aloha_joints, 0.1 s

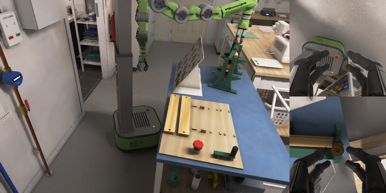R joints 4 65 16 26 128 138 70, 705 -243 1114, -1 0 -100, 60 80 0, 39, tips 18 -28 147, 18 27 147, -18 26 146, -18 -26 146. L joints 74 -3 -5 70 155 87 -88, 135 389 604, -6 -20 -98, 98 19 -10, 40, tips 18 28 147, 18 -27 147, -18 -27 147, -18 27 147. Torso joints 783. Base. Camera -295 -1485 1574, 20 80 -56, 97 -22 3
[1.297, -0.058, -0.094, 1.217, 2.700, 1.513, -1.540, 0.31, 0.018, 0.028, 0.147, 0.018, -0.027, 0.147, -0.018, -0.027, 0.147, -0.018, 0.027, 0.147, 0.075, 1.135, 0.287, 0.456, 2.227, 2.410, 1.227, 0.31, 0.018, -0.028, 0.147, 0.018, 0.027, 0.147, -0.018, 0.026, 0.146, -0.018, -0.026, 0.146, 0.783, 0.000, 0.000, 0.000]

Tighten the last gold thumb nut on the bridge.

[1.297, -0.057, -0.097, 1.219, 2.700, 1.514, -1.539, 0.32, 0.018, 0.029, 0.147, 0.018, -0.028, 0.147, -0.018, -0.028, 0.147, -0.018, 0.028, 0.147, 0.059, 1.144, 0.346, 0.345, 2.281, 2.325, 0.782, 0.31, 0.018, -0.028, 0.147, 0.018, 0.027, 0.147, -0.018, 0.027, 0.146, -0.018, -0.027, 0.146, 0.783, 0.000, 0.000, 0.000]
